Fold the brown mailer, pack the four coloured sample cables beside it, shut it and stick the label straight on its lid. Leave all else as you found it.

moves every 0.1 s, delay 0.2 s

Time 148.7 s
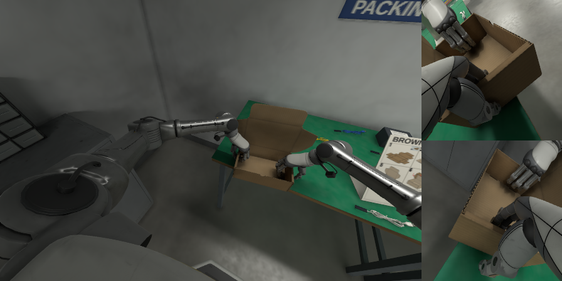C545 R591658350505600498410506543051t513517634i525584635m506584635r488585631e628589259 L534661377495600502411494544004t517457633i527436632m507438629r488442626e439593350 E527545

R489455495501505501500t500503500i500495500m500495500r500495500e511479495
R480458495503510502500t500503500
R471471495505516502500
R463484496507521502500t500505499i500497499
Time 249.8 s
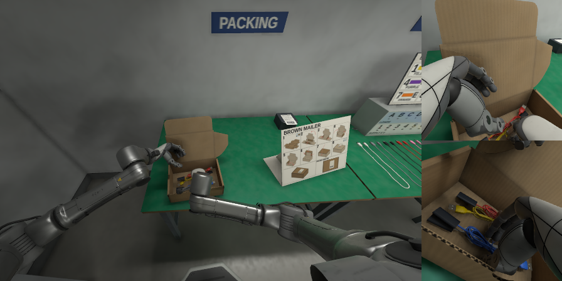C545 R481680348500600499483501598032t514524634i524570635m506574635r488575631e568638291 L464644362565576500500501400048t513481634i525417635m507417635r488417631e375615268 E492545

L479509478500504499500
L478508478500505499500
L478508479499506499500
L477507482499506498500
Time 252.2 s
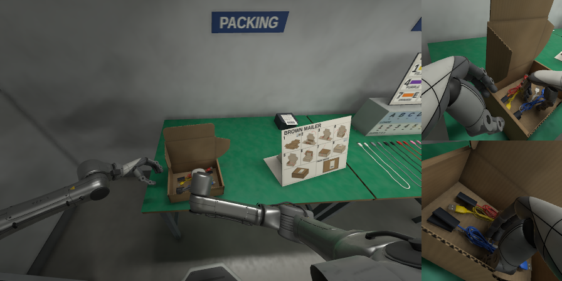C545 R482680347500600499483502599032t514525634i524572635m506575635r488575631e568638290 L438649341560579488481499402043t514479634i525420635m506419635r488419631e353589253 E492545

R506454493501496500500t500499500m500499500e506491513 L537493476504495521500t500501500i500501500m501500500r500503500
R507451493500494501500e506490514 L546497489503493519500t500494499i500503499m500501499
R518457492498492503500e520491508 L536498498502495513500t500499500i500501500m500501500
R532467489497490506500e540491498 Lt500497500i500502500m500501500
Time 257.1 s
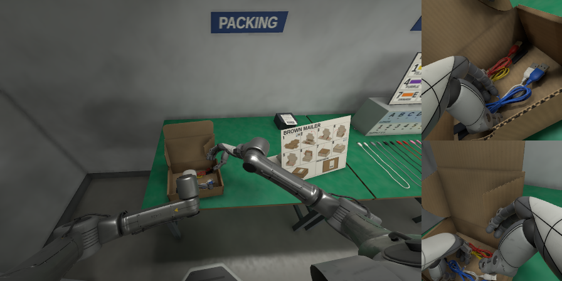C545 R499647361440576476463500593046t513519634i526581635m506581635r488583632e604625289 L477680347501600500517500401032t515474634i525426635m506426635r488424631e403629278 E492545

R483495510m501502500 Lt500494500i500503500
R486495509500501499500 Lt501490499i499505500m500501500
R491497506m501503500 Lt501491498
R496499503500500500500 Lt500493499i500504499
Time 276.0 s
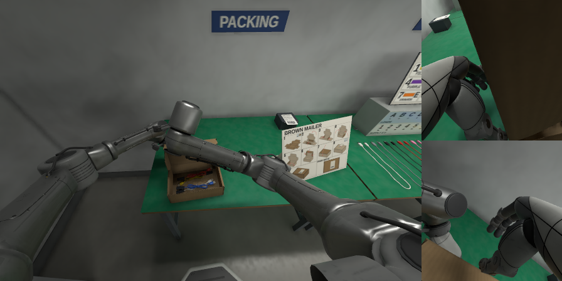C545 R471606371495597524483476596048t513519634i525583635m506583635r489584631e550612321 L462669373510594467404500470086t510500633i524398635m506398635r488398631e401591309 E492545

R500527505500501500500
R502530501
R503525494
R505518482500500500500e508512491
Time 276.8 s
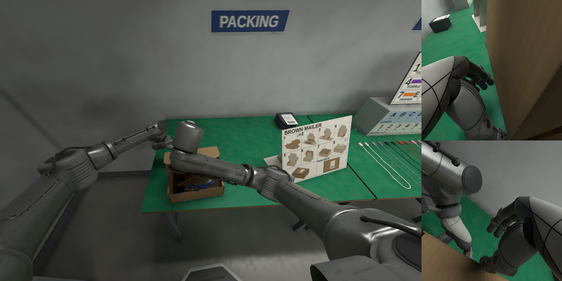C545 R473620365496597523484477596045t514522634i525583635m506583635r489584631e554619315 L462669373510594467404500470086t510500633i524398635m506398635r488398631e401591309 E492545

R505520474490500498500t499495501e502507492
R504517475492500498500e504505494
R505513476494500499500e503507492
R504510476e502509490
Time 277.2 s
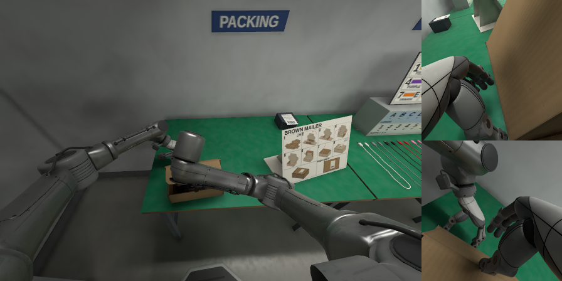C545 R475628353498600509484491598048t513519634i525583635m506583635r489584631e554624310 L462669373510594467404500470086t510500633i524398635m506398635r488398631e401591309 E492545

R504507477500500500500e503508490
R504504480506500501500
R503502483512500502500
R503501486516500502500
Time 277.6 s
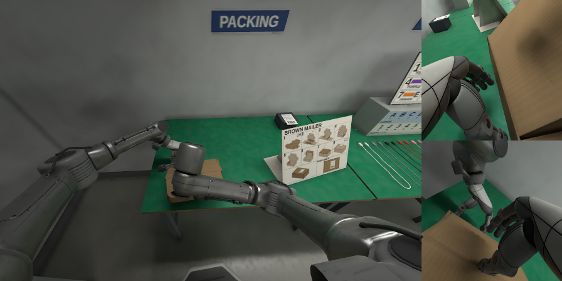C545 R476632343498600507484493598049t513518634i525583635m506583635r489584631e556628306 L462669373510594467404500470086t510500633i524398635m506398635r488398631e401591309 E492545

R503500488518500503500
R502500489518500503500
R502499489519500503500e515501497
R502499489519500503500t500499499
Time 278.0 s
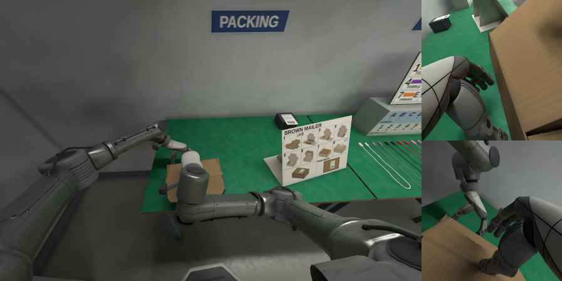C545 R477632339495595530485469594049t513518634i525583635m506583635r489584631e561631302 L462669373510594467404500470086t510500633i524398635m506398635r488398631e401591309 E492545

R502500490519500503500
R502501490519500503500
R502500490518500503500
R502500494511499502500e507498501
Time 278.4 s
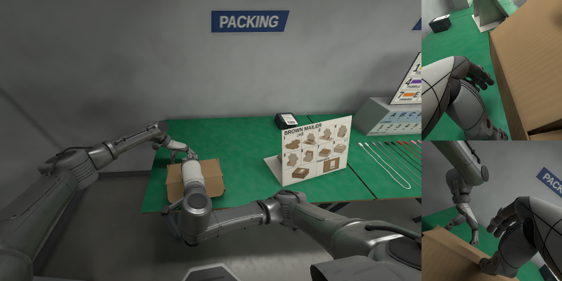C545 R477631336491583555487444582048t513519633i525583635m506583635r489584631e566632300 L462669373510594467404500470086t510500633i524398635m506398635r488398631e401591309 E492545

Rt500497501
R500500500501500500500
hold
hold
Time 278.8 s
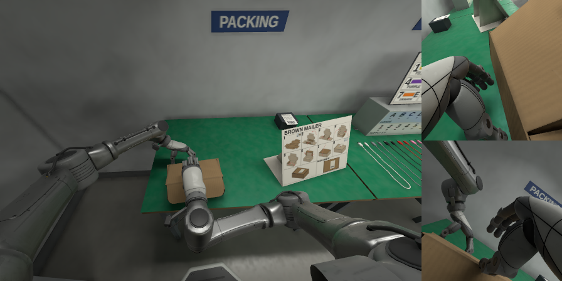C545 R478631334489574566488433573048t513519634i525583635m506583635r489584631e569632299 L462669373510594467404500470086t510500633i524398635m506398635r488398631e401591309 E492545

R500497505497500500500
R500496512493500499500
R500495515492500498500
R499494515492500499500
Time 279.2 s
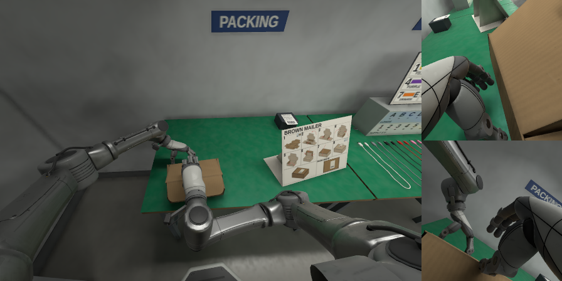C545 R477630336489576564488435575049t513518634i525583635m506583635r489584631e569632299 L462669373510594467404500470086t510500633i524398635m506398635r488398631e401591309 E492545

R498494514493500499500e496493510
R498494513493500499500t500501500e496492511
R498494514494500499500
R498494514494500499500t500502500
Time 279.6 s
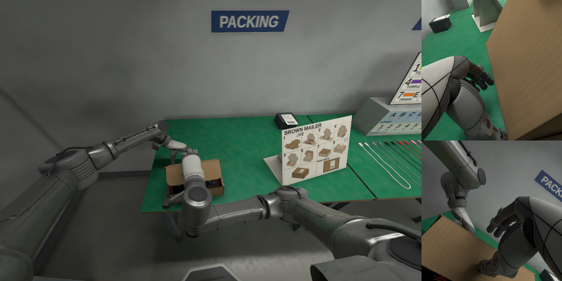C545 R477629342491584554486445583051t513516634i525583635m506583635r489584631e567630302 L462669373510594467404500470086t510500633i524398635m506398635r488398631e401591309 E492545

R498495514494500499500t500503500
R498495514494500499500
R498494515495500499500t501504500
R498493516495500499500
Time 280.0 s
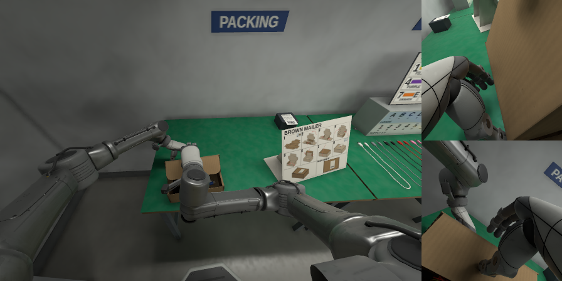C545 R476627348492589545485454588050t513516634i525583635m506583635r489584631e565627306 L462669373510594467404500470086t510500633i524398635m506398635r488398631e401591309 E492545

R498492516495500499500e495490512
R498490515495500500500t501503500e495489513
R499487513496500500500
R499484508498500500500 Lt500499501
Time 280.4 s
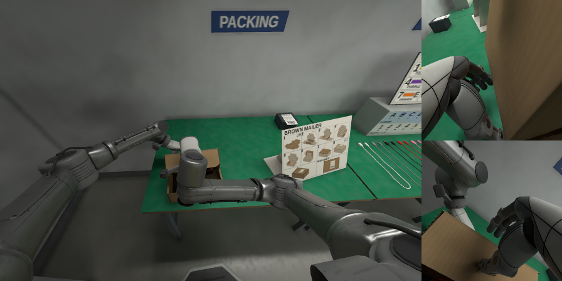C545 R475624354494593537485463591049t513518634i525583635m506583635r489584631e562624310 L462669373510594467404500471086t510500633i524398635m506398635r488398631e402591309 E492545

R500480501
R502480494
R502486494500500500500t500499500
R501494496 Lt500500499
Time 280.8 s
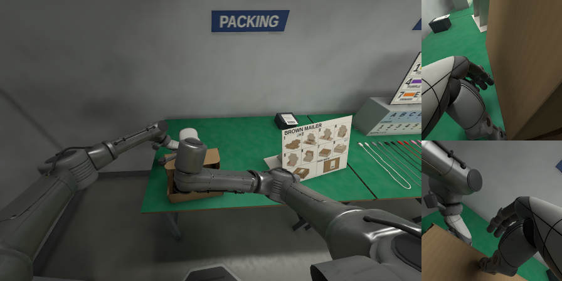C545 R474617357494594534485466593047t514520634i525583635m506583635r489584631e559620314 L462669373510594467404500471085t510499634i524398635m506398635r488398631e401591309 E492545

hold
Rt500499500
Lt500501500
hold
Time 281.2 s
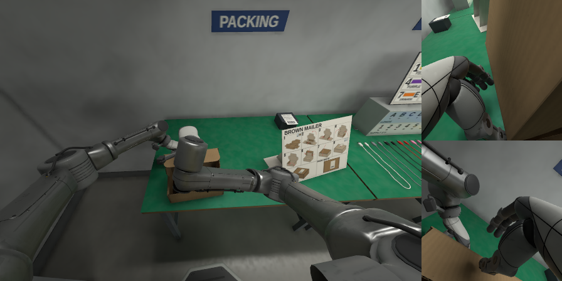C545 R475615356494594534485466593048t513519634i525583635m506583635r489584631e558620314 L462669373510594467404500470085t510499633i524398635m506398635r488398631e401591309 E492545

R500498498
hold
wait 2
R504500492
R507501484
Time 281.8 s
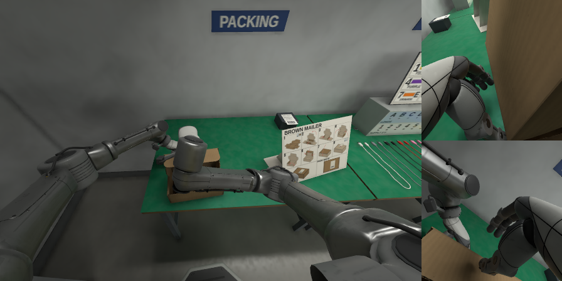C545 R474615356494594534485466593048t513519634i525583635m506583635r489584631e558619314 L462669373510594467404500470086t510500634i524398635m506398635r488398631e401591309 E492545

R507505483e506504495
R506508486
R505511487
R503513487
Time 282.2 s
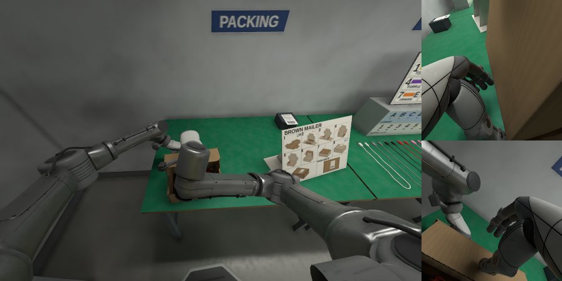C545 R477616350494594534485466593048t513519634i525583635m506583635r489584631e559621313 L462669373510594467404500470086t510500634i524398635m506398635r488398631e401591309 E492545

R502513486502501500500
R503513485505501500500
R503512485510500501500
R503511485515500502500e517506491
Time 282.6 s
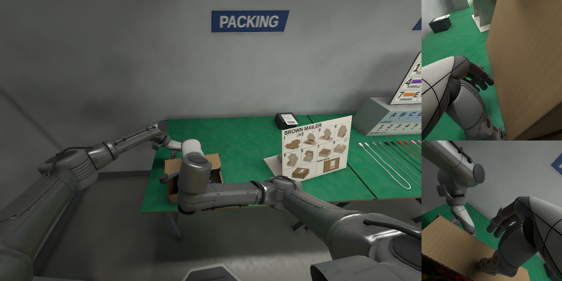C545 R478622345494593536485464592048t513519634i525583635m506583635r489584631e561625309 L462669373510594467404500470086t510500634i524398635m506398635r488398631e401591309 E492545

R503512485517500503500e517505491
R503514485516500503500t500499500e516506490
R503516487513499502500
R502517489511499502500
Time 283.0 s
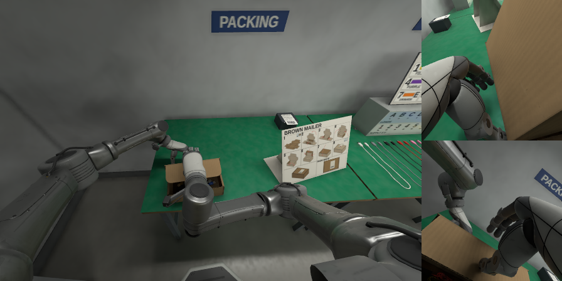C545 R479627340491583555487444582048t513519634i525583635m506583635r489584631e567628304 L462669373510594467404500470086t510500634i524398635m506398635r488398631e401591309 E492545

R502518491509500502500
R501518493508500501500
R501512496
hold
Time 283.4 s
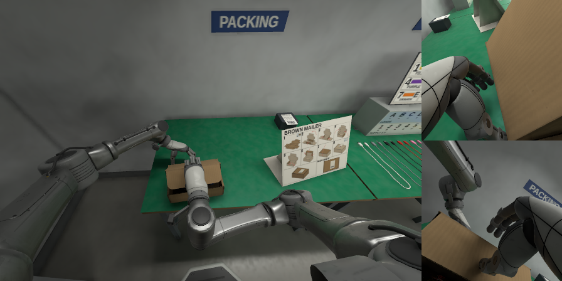C545 R479633336489573567488432572048t513519634i525583635m506583635r489584631e572631300 L462669373510594467404500470086t510500634i524398635m506398635r488398631e401591309 E492545

hold
hold
R499503504493500499500e499497504
R499507508486500498500e497497505
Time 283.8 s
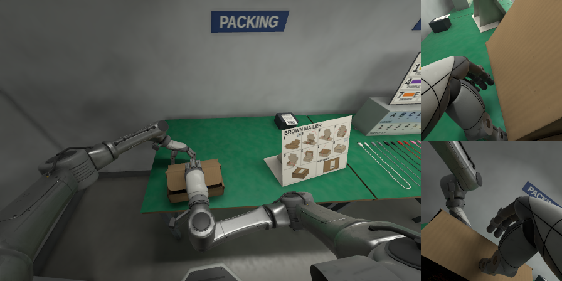C545 R479635335489572569488430571048t513519634i525583635m506583635r489584631e573632298 L462669373510594467404500470086t510500634i524398635m506398635r488398631e401591309 E492545

R499509510485500498500e497498504
R498510510487500498500e498499503
R498511511489500498500e498498504
R499511511491500498500e499497504
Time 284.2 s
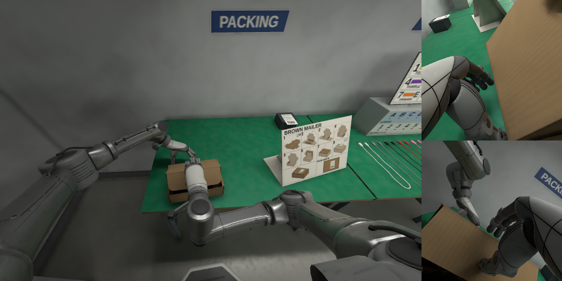C545 R479639338491583555487445582049t513518634i525583635m506583635r489584631e572631299 L462669373510594467404500470086t510500634i524398635m506398635r488398631e401591309 E492545

R500507507495500499500
R500503503498500500500t500501499
hold
Rt500502500
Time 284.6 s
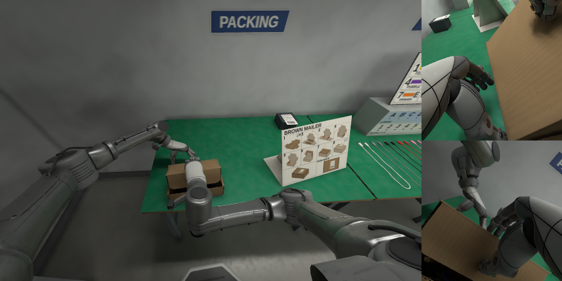C545 R478643342493589545485455588050t513517634i525583635m506583635r489584631e571630301 L462669373510594467404500470086t510500634i524398635m506398635r488398631e401591309 E492545

R501501500t500503500
R500507499499500500500
R500515498498500500500t501504500
R501518496503500500500
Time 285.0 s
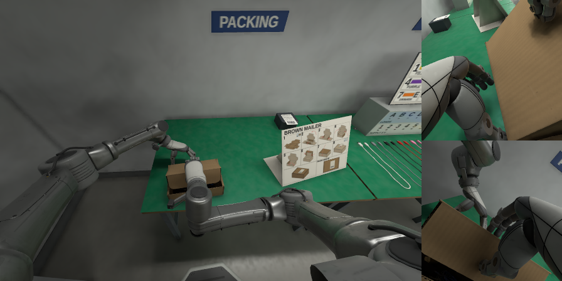C545 R478644342493590544486455588050t513517634i525583635m506583635r489584631e571630301 L462669373510594467404500470086t510500634i524398635m506398635r488398631e401591309 E492545

R501518493509500501500
R502518490513500502500e507505491
R502517489513500503500t500502500r500499500e507504491
R503512488502500501500t500505500i500497500m500498500r500495500e504504492
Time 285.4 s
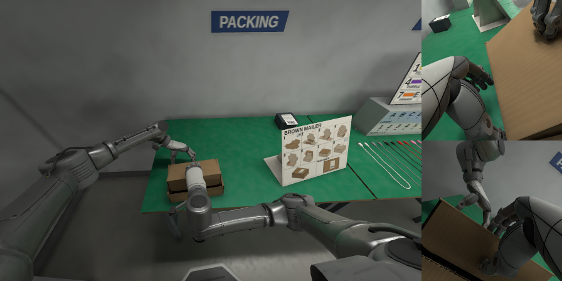C545 R478651340492587549486450586049t513518634i525583635m506583635r489584631e572632297 L462669373510594467404500471086t510500634i524398635m506398635r488398631e401591309 E492545

R503507486489500498500t500507500i500495500m500497500e501503494
R503504488482499497500t500507499m500496499r500496500e498502498
R502503491481500497500t500498500i500501500m500499500r500504500e496501500
R501503494481500497500e494500502
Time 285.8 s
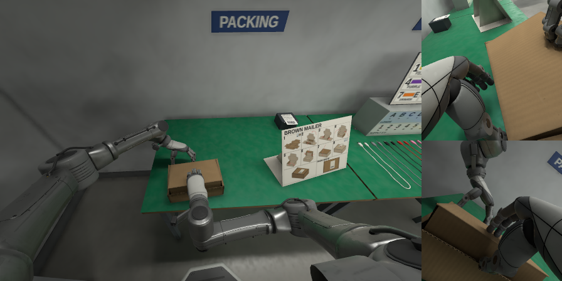C545 R479656335493588546486453587044t514522634i525582635m506583636r489579631e574634293 L462669373510594467404500471086t510500634i524398635m506398635r488398631e401591309 E492545

R501502495481500497500e492500503
R501503496481500497500e491500504
R501504497481500497500m500498499e491499504
R500506497486500497500t500499500i500499500e493499503
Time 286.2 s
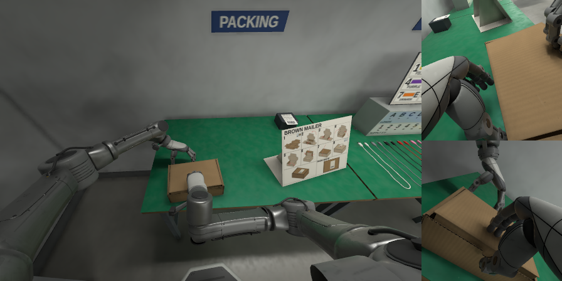C545 R480658332497598519484480597048t514520634i525583635m506584636r489584631e572635294 L462669373510594467404500470086t510500634i524398635m506398635r488398631e401591309 E492545

R500507498491500498500
R501504498495500499500i500499500
hold
hold
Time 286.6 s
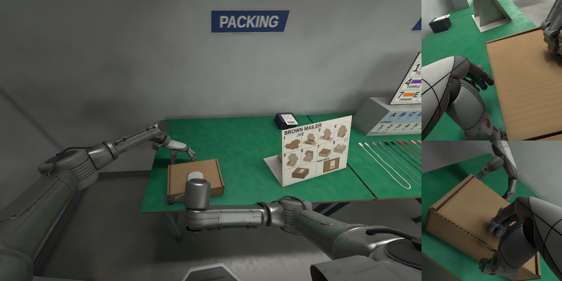C545 R480660330499600501484499599048t513519634i525584635m506583635r489584631e569635295 L462669373510594467404500470086t510500634i524398635m506398635r488398631e401591309 E492545

hold
R501494499i500497500 L499491505t501496500i500503500m500504500r500504500
R503484499 L497480509t501493500i500507500m500507500r500508500
R511470498i500499500 L495464507t501495500i500509500m500505500r500506500
R521462498500499500500e510491510 L493452501500499501500t501495500i500504500m500505500r500506500
